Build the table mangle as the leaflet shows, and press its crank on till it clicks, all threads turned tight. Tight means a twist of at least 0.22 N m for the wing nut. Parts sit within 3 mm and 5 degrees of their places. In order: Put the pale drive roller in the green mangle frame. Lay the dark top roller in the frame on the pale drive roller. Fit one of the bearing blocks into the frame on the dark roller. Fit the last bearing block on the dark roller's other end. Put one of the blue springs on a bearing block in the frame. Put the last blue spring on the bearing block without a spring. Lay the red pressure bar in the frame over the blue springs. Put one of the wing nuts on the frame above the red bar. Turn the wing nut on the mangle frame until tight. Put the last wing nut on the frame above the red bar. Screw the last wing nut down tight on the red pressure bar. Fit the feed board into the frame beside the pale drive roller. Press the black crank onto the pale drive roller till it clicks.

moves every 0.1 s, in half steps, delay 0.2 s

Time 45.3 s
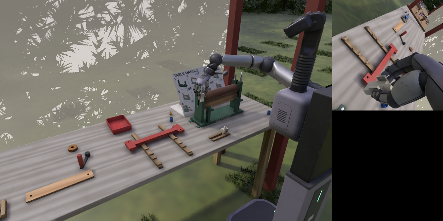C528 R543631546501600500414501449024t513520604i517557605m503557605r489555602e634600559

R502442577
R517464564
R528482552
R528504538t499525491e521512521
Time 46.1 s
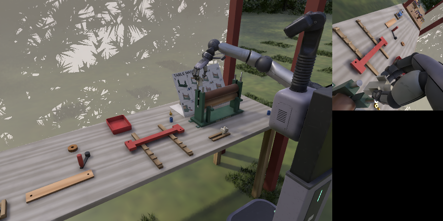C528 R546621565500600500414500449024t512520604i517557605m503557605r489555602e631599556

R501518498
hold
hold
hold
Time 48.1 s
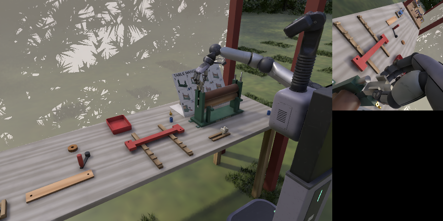C528 R546627565497600504414499449024t511520604i518557606m504557606r489554602e635601560

R501500498506500505500t504525491
R501500496
R501500496506500505500
R501500496
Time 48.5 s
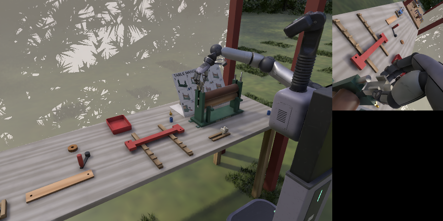C528 R546627565495600507414499449024t512520604i518557606m504557606r489554602e637601561

R501500496506500505500
R501500498
R501500496506500505500
R501500498506500505500
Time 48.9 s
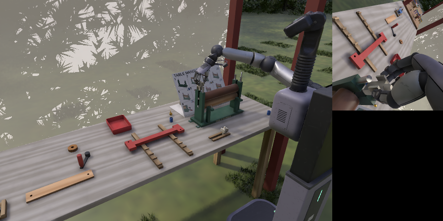C528 R546627564493599509414498449024t513520604i518557606m504557606r489554602e639601562

R501500496506500505500
Rt501525492m500490496
R501500496505500503500
R501500496506500505500
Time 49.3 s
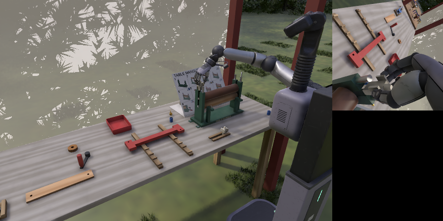C528 R547628564490599512414498449024t513520604i518557606m504557606r489554602e641601563

R503502495506500505500
R503502497506500505500
R501502498
R501502496505500503500
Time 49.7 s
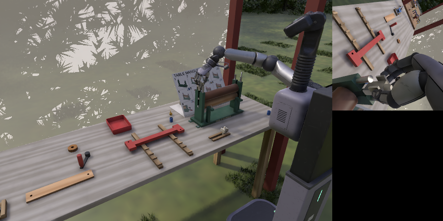C528 R547628564488598515414497449024t513520604i518557606m503557606r489554602e642600564

R501504496505500503500
R501506496
R501508498503500503500
R499510498
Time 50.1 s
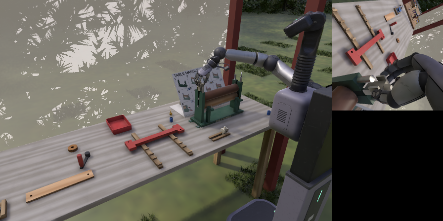C528 R547629564486597518414497449024t513520604i518557606m503557606r489554602e644600564

R499512498
R499512498
R501512498
R501514498m501489495
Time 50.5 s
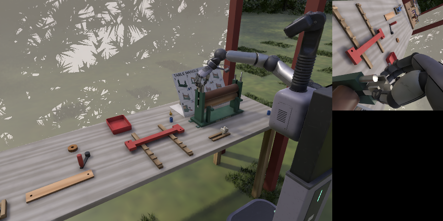C528 R547631564485597519414496449024t513520604i518557606m503557606r489554602e645601565

R501512496e499514504
R499512496e501516504
R499512496e497512503
R501512498e499504502
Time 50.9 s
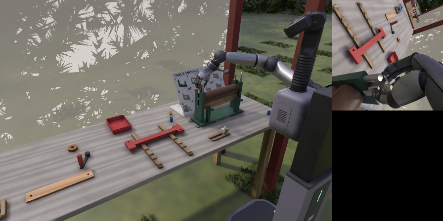C528 R547633564485597519414497449024t512520604i518556606m504556605r489554602e645602565

R501512498
R501512498
R501512498
R501512498
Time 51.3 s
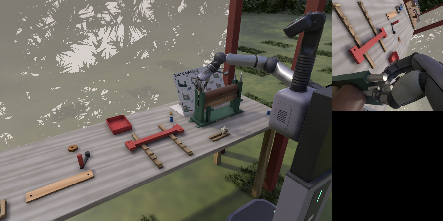C528 R547636564485597519414496449024t512520604i518556606m504556605r489554602e645603566

R501512498
R499512496
R499512496r500500501
R501512496
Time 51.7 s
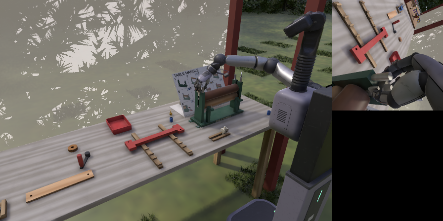C528 R547638564485597519414497449024t512520604i518556606m504556605r489554602e646604566

R501508498
hold
hold
Rt502520495i500489497m500492497r500499500
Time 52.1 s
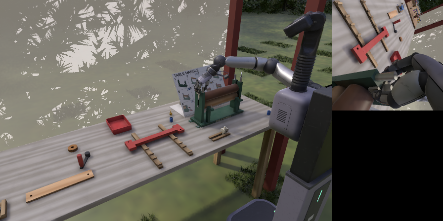C528 R547640564485597519414496449024t512520604i518556606m504557605r489554602e646605566

Rt500507499i500496499m500497499
Rt500499500i500501500m500501500r500501500
Rt500498500i500502500m500502500r500503500
Rt500498500i500504500m500503500r500504500
Rt500497500i500504500m500504500r500506500
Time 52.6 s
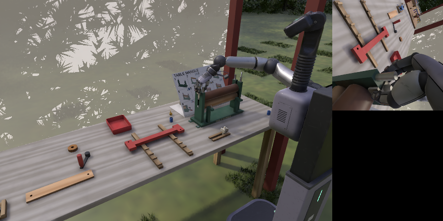C528 R547640564485597519414496449027t512518605i518557606m504557605r489554602e646605566

Rt501492500i500510500m500509500r500511500
Rt501494500r500511500
Rt501497500i500505500
Rr500503500
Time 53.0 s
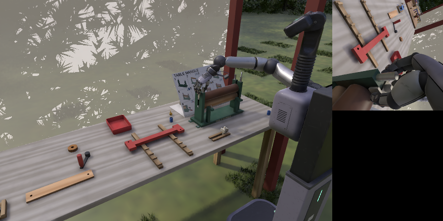C528 R547640564485597519414497449036t512514605i518563606m504563606r489561602e646605566

R499494498
R499478498m499500500
R499456498
R501436496
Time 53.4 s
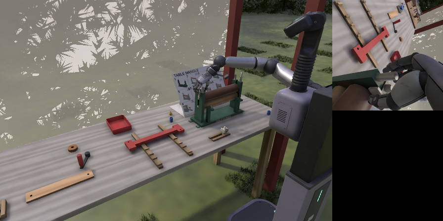C528 R547640564485597519414497449045t513511605i518568606m504568605r489568602e646605566

R502430493
R510442484e500476494
R519462471e513484500
R534486454e534490509
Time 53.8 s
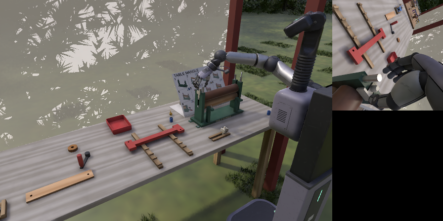C528 R547631564485597519414496449044t513511605i518568606m503568605r489568602e645601565

R549506439
R565530424
R577552414
R582574413e572506516
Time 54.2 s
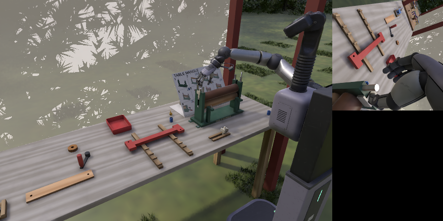C528 R552627557485597519414497449044t513511605i518568606m503568605r489568602e650598566

R584588418497500497500e565516516
R581602430489498491500
R576608442478498484500
R572612455473498479500
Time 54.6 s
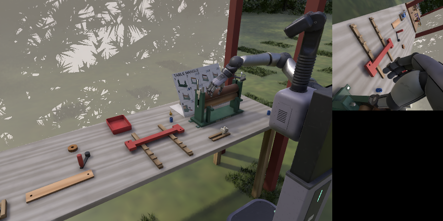C528 R566638543485597519414497449044t513511605i518568606m503568605r489568602e662598568

R565610466472498477500e527556515
R553594476480500483500e524550511
R539572484488500489500e517542507
R522542491e514522504
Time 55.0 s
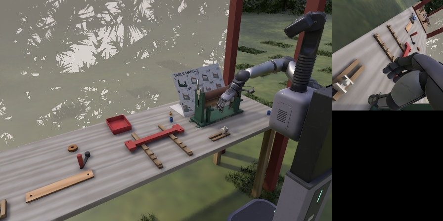C528 R579658534495600505414499449044t513511605i518568606m503568605r489568602e669606571

R509518495
hold
R499500498
hold
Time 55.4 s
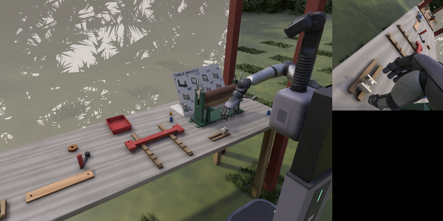C528 R585668532500600500414500449044t513511605i518568606m503568605r489568602e672611572

hold
hold
hold
R498500499
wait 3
R489514493
R479532485
R471550481
R474558483
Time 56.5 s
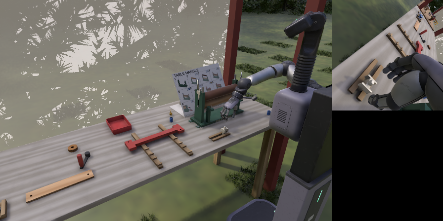C528 R584668532500600500414500449044t513511605i518568606m503568605r489568602e671611572

R484560488
R491556492
R496548495e488528502
R499536496
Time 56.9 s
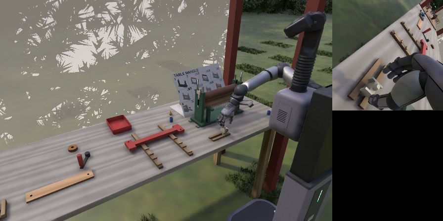C528 R580678529500600500414500449044t513511605i518568606m503568605r489568602e664614572

R499522498
hold
hold
hold
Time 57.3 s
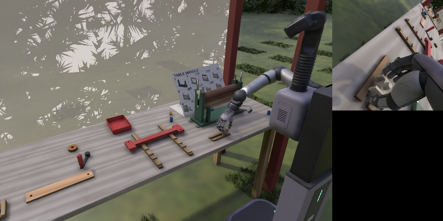C528 R580685529500600500414500449044t513511605i518568606m503568605r489568602e662618572

Rt500504500i500496500m500495500r500496500
Rt500512500i500488500m500488500r500488500
Rt500512500i500487500m500488500r500488500
Rt500511499i500492499m500494499r500490500
Rt500501499m500499499r500494500
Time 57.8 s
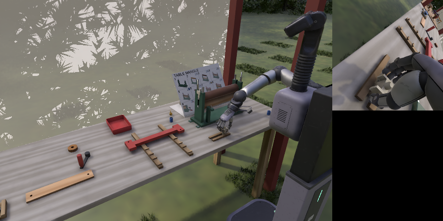C528 R580685529500600500414500449036t513515605i518563606m503563606r489564602e662618572

Rt501511497i499492498m501497499r500499500
Rt501521493i499487496m501495498r501498499
Rt502528491i499485495m500493498r501497499
R499496498t502526491
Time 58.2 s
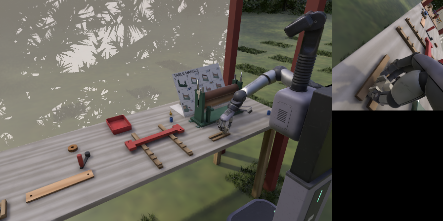C528 R580685529500600500414500449027t513518605i518557606m503557605r489556602e662618572

R499482498i500484495
R501464502
R503448516m501493497
R506436534e534478500
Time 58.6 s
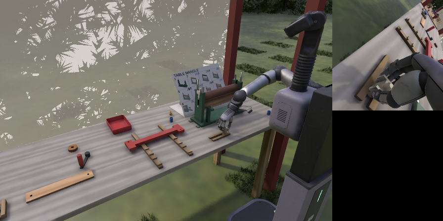C528 R580685529500600500414500449024t513520604i517557606m503557605r490556602e662618572

R512420561e550480500
R519406584e560484499
R524396599
R527392605
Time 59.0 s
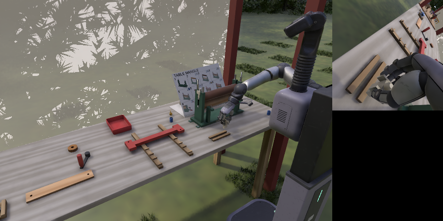C528 R581674534500600500414500449024t514520604i518557606m504557605r490556602e668614572

R528392606t500525492m500493498
R530394608
R533394609e523480493
R535396609e513482494
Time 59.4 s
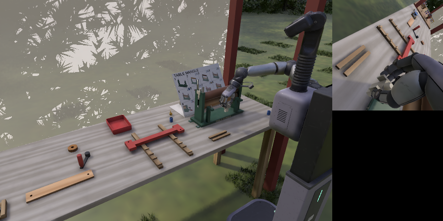C528 R585656553500600500414500449024t514520604i518557606m504557605r490556602e678610571

R539398609e505480494
R542402611e496478495
R548406611e490474495
R554412609e479476498
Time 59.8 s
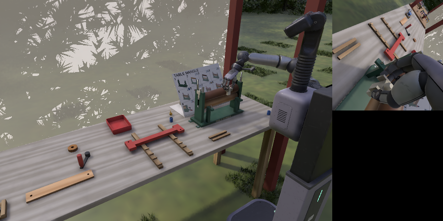C528 R592637572500600500414500449024t513520604i518557606m503557605r490556602e681606570

R558424604
R562440594
R560462576
R555484552
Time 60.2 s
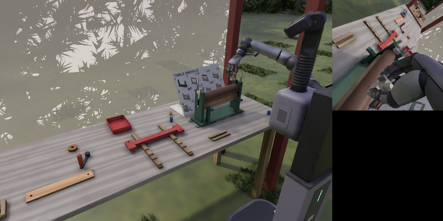C528 R601622592500600500414499449024t513520604i518557606m503557605r490556602e678602570

R545508530
R534528515
R520544504
R508550500
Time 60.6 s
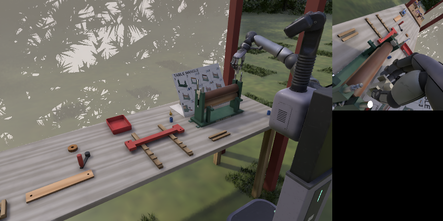C528 R611618603500600500414500449024t513520604i518557606m503557605r490556602e678601569

R501538498
hold
hold
hold
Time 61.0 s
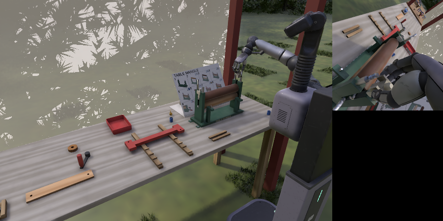C528 R614626604500600500414500449024t513520604i518557606m503557605r490556602e682604569

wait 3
R499502496
R499504496502496499500
R501508496502494501500
R501508496502494501500i499485495m500493497r500495498
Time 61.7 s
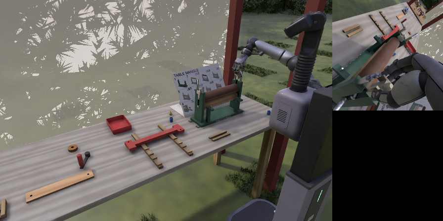C528 R614627604500600500414500449024t513520604i518557606m503557605r490556602e682604569

R501510496
R499510496
R499512496500498500500
R499512496r500497499
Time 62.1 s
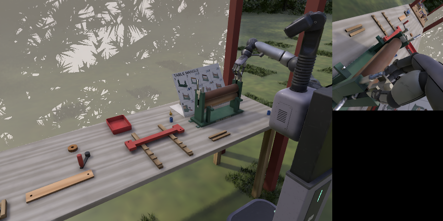C528 R614629604499600501416500446024t513519604i518556605m503556605r489555602e683605570

R499512496
R499512498
R499512498
R499512498
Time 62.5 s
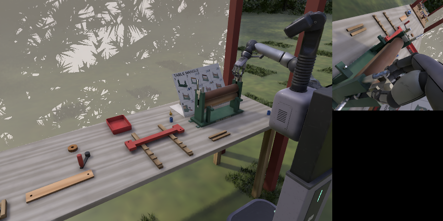C528 R614631604499600501416500446024t513519604i518556605m503556605r489556602e683606570

R499512496e501512504
R499512496
R499510498
R499510498
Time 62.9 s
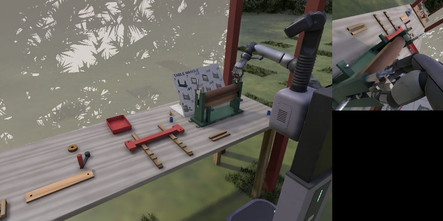C528 R614634604499600501416500445024t513519604i518556605m503556605r489556602e684607570

R499512498
R499512496
R499512496
R499512498
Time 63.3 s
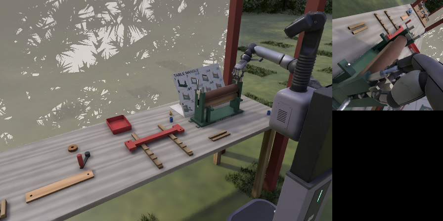C528 R614636604499600501416500445024t513519604i518556605m503556605r489556602e684609570

R499514498
R499514498
R499514498
R499512498
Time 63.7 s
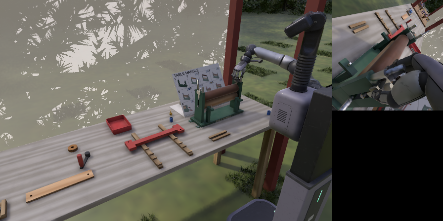C528 R614638604499600501416500445024t513519604i518556605m503556605r489556602e685610570

R499508498
hold
hold
hold
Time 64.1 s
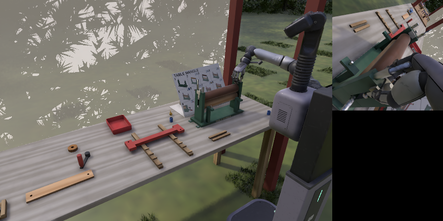C528 R614640604499600501416500445024t513519604i518556605m503556605r489556602e685611570

Rt500520494i500489497m500495498r501497499
Rt500507499i500496500m500498500r500499500
Rt500499500i500501500m500501500r500501500
Rt500498500i500502500m500502500r500502500
Rt500497500i500503500m500503500r500503500
Rt500496500i500504500m500504500r500504500
Rt500492499i500509499m500509500r500509500
Rt500494500i500507499m500507500r500508500
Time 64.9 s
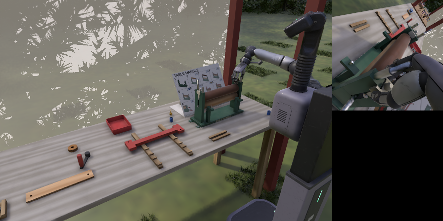C528 R614640604499600501416500446030t513517605i518559606m503559605r489558602e686611570

Rt500497500r500506500
hold
R498494499
R499476498
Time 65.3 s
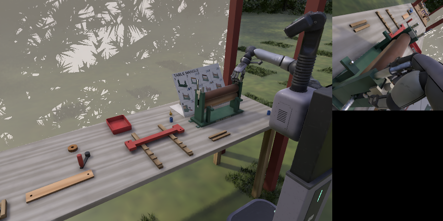C528 R614640604499600501416500446044t512510604i518567605m503567605r489567602e686611570

R499450496
R500414494
R503388489
R510384478e491458490
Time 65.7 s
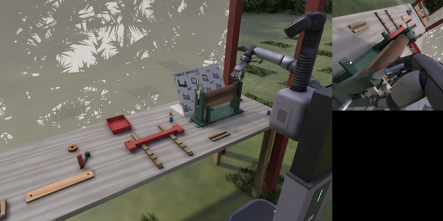C528 R614637604499600501416500446044t513510604i518567605m503567605r489568602e685609570

R519394465e507466488
R533410442e537476483
R549424420e561484480
R564446395
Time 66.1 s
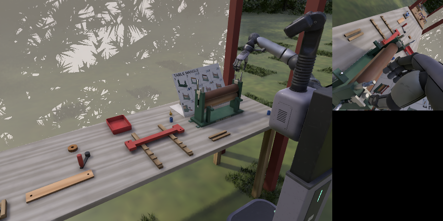C528 R616616600499600501416500446044t513510604i518567605m503567605r489568602e685601568

R575470381
R581498373
R583518375
R584536377
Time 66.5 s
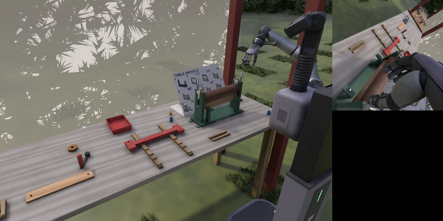C528 R625608585499600502416500446044t513510604i518567605m503567605r489568602e697600564

R585550380
R586564389
R586576397
R586590410498494501500
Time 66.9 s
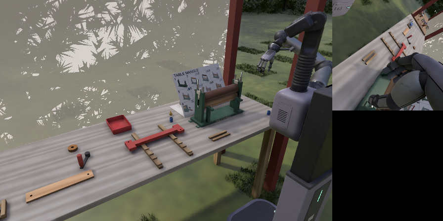C528 R641613564499600502416500446044t513510604i518567605m503567605r489568602e716608554

R583600423499488498500
R579612445499474498500e555568392
R572620470499460498500
R561624509498448499500
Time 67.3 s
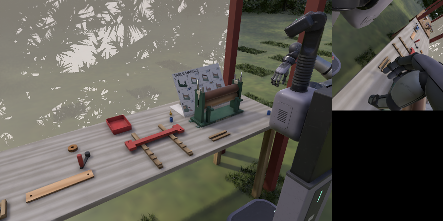C528 R656628547499600502417500444044t513510604i518567605m503567605r489568602e731622537

R549620544498440499500
R531610581499434498500
R515596606499432498500
R501580623501432498500
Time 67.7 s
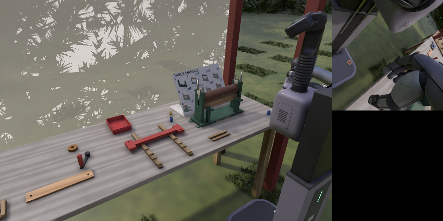C528 R668649547499600501436500423044t513510604i518567605m503567605r489568602e736628525

R490566634501434498500
R483552639501440498500
R478542634502448499500
R478530613502462499500
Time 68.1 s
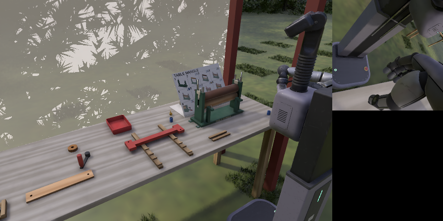C528 R670665567499600499472499404044t513510604i518567605m503567605r489568602e728622542

R480520587502474499500
R486508552502486499500
R490502524
R495498506
